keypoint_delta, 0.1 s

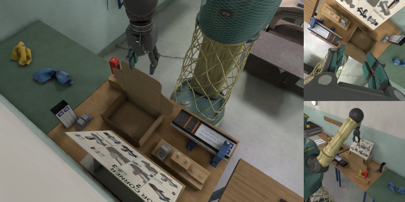R -28 489 461, 0 100 0, -94 0 34, 60. Base. Camera 988, 0 84 54, 100 0 0

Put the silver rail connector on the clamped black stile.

R513541478503500513496501487 B500500500
